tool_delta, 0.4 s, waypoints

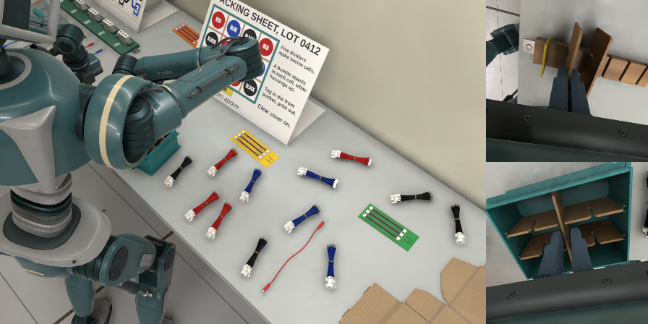R -284 1045 945, 0 100 0, 82 0 -58, 12. L -453 1050 1077, 0 100 0, 71 0 71, 2. Base. Camera 1132, 0 78 62, 100 0 0

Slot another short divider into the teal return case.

R540565481493502520540 L492501456500500475498 B500500500
